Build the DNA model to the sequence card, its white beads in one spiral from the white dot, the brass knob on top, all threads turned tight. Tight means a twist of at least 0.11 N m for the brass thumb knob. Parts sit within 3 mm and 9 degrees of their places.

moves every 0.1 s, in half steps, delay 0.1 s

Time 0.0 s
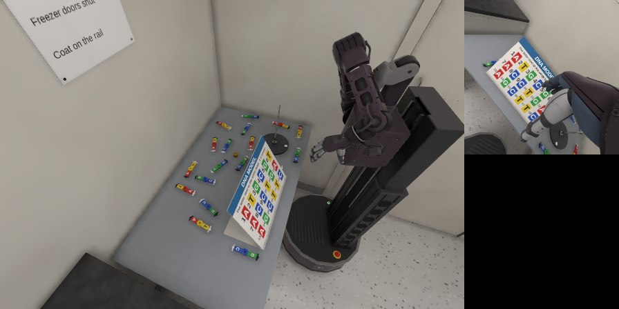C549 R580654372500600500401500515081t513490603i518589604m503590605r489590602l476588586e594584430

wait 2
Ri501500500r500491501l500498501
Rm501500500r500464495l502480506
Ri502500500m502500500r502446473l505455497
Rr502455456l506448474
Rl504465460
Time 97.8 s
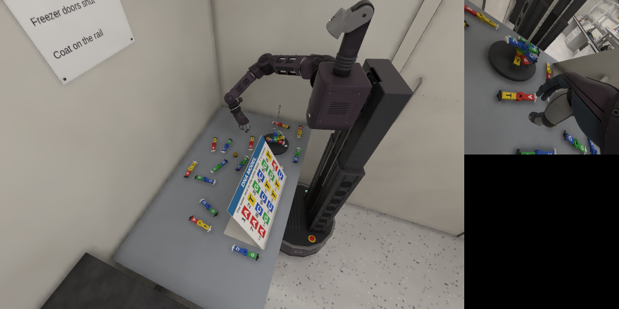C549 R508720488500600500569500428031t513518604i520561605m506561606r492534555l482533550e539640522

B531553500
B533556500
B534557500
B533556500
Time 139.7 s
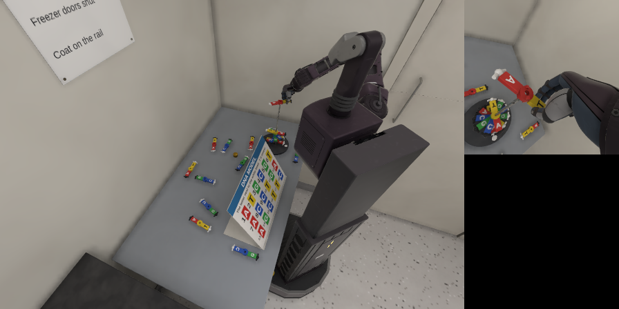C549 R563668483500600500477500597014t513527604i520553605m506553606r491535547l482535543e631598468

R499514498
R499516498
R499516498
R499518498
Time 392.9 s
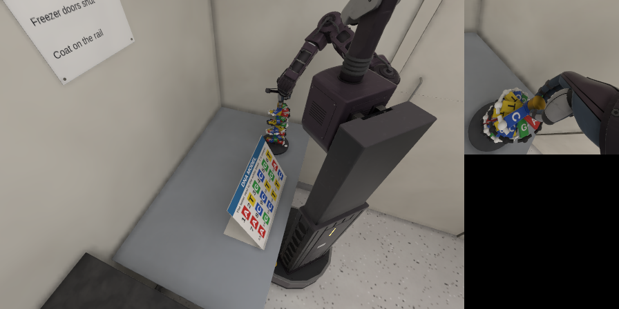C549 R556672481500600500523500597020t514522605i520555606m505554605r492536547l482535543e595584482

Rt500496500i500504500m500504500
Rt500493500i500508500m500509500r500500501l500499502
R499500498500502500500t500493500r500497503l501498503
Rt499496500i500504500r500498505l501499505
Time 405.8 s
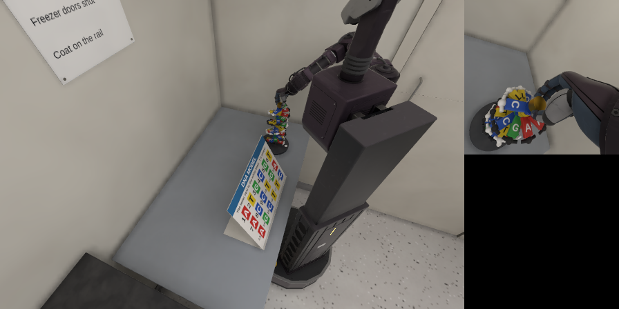C549 R556672481500600500466500594019t511523604i521554606m505554605r492535548l482535543e623604487

R501500498501580498500t506517495r499501499e371408472
R501500498501578498500e395444467
R501500498501578498500e417466471
R499500498501578498500e429478473
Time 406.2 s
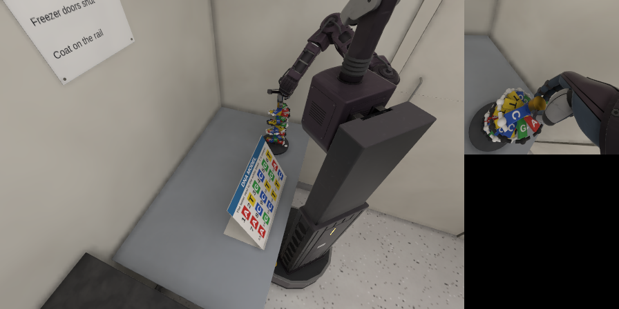C549 R556672481500600500518500598019t512522604i521554606m505554605r491536547l482535543e598586483

R499502498501580498500e437484473
R499502498501578498500e442482470
R499500498500578500500e448482470
R499502496500576500500e441472460
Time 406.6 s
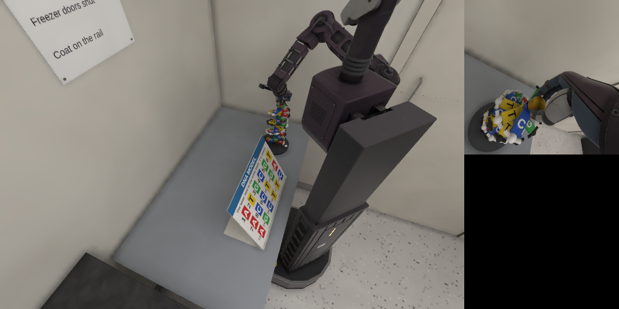C549 R556672481501600500567499575019t513522604i521554606m505553605r491536547l482535543e586582478

R499502498500576500500e430466446
R496498501498576499500e441474451
R495498503498556499500
hold
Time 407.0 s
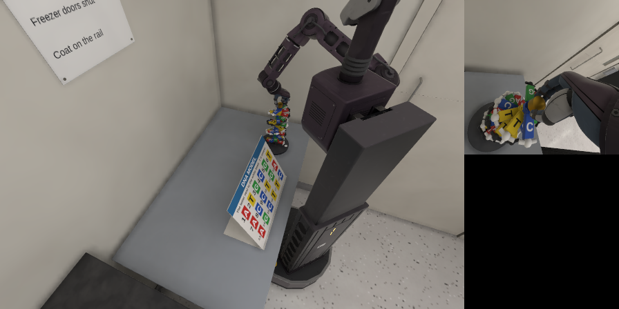C549 R556672481501600500595499531019t513522604i521554606m505554605r491536547l482535543e574576469

R498500501500506500500t503518494i497486495
hold
hold
Rt503512497i498491497m500496498
Rt501503500i500498500m500499500
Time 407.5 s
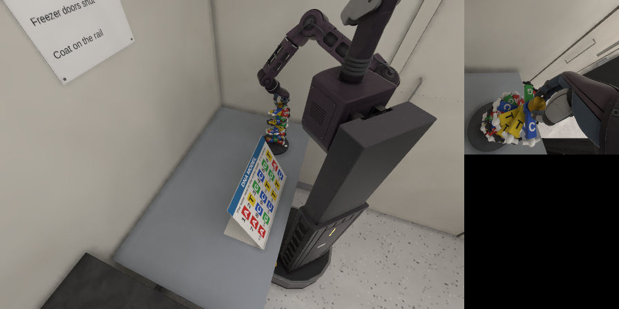C549 R556672481501600500597499525021t512522604i521555606m505555605r491536547l482535543e573577468

Rt500498500i500502500m500501500
Rt500496500i500503500m500503500
Rt501494500i500508500m500507500r500500501l500500501
Rt501492500i500510499m500510500r500500503l500500502
Rt501496500i499507499r500499503l500499502
Ri499502499m501503500r500498505l501498505
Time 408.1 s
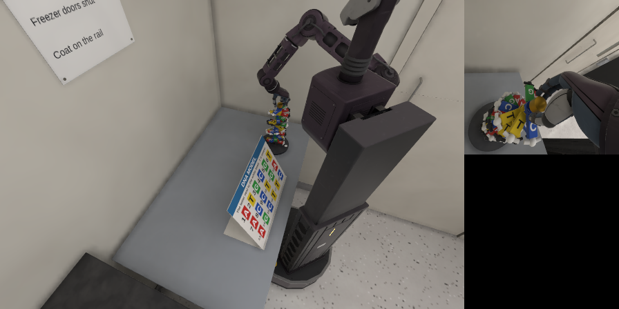C549 R555672481501600499597499526036t512515604i521564606m505563605r491536549l482535544e573577468

Rr500499504l500499503
Rr500500503
R499500498500496500500i500499500m500499500r500500502l500500501
R499500498500484500500r500500502l500500501e502498501
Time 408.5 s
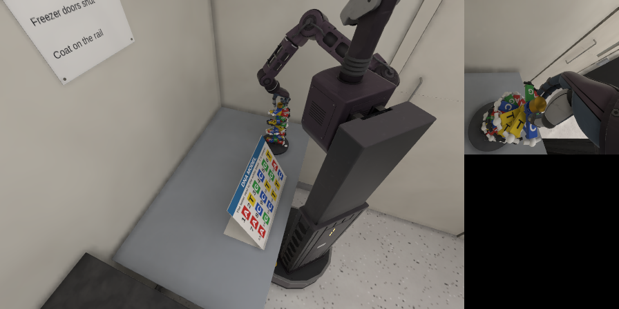C549 R555672481501600499596499526037t513515604i520564605m506564605r491534553l481533548e573577468

R501500498501468502500e512502510
R501500498501450502500l501500501e527504521
R501500498500434500500r500500501e539510530
R501500498500418500500e545512532
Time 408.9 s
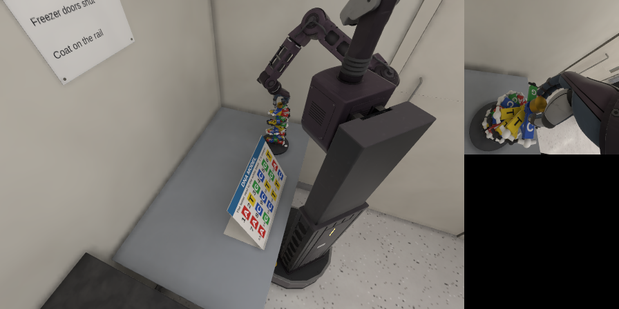C549 R555672481500600500587500550037t513515604i520564605m505564605r491534555l482533549e576577470

R501500498500406500500l500500501e551508532
R499500498499402502500
R499500498499398502500e555500525
R499500498499400502500e577514535
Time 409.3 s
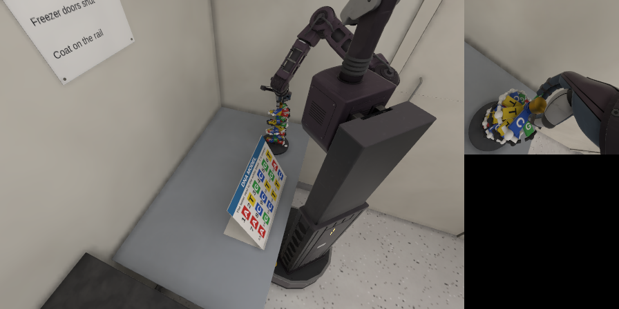C549 R555672481500600499539501592037t513515604i520564605m505564605r491534556l482533550e585578476

R499498498501400502500e593526538
R500500500501400502500e604526535
R500500500501400502500e617532528
R501500498500400500500e629544521
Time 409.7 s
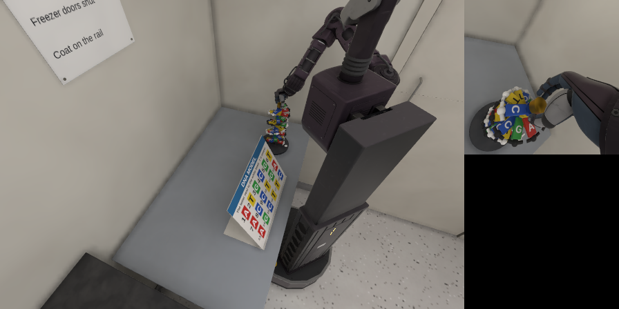C549 R555672481500600500471501596037t513515604i520564605m505564605r491534556l482533550e601581483

R499498498500400500500e632546512
R500498500500400500500e616538501
R499500502499400502500e585520494
R498502499499400502500e540490493
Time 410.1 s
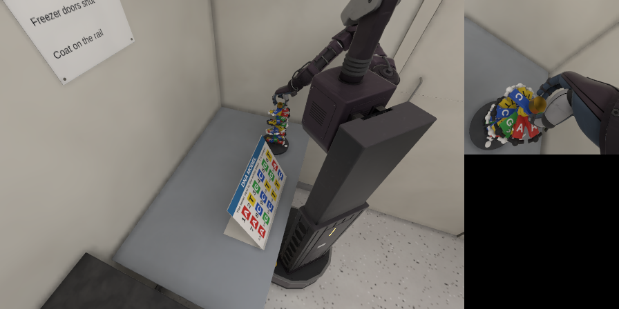C549 R556672481501600500416501555037t513515604i520564605m505564605r491534556l482533550e625589485

R496500499499408502500e490458493
R496498501499432502500
R498498501498456501500e464456494
R498498499498472499500e480480496
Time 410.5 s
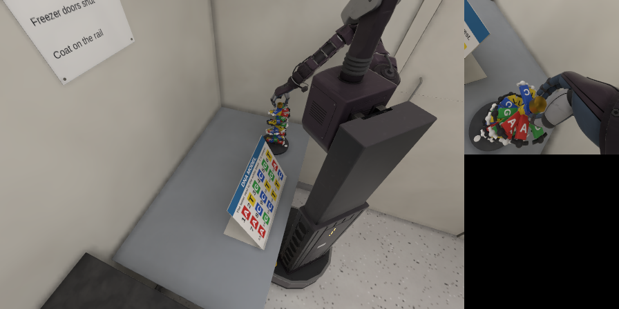C549 R556672481500600500400500502037t513515604i520564605m505564605r491534556l482533550e626583484

R498498499499484502500e490496499
R500498500502492501500
hold
hold
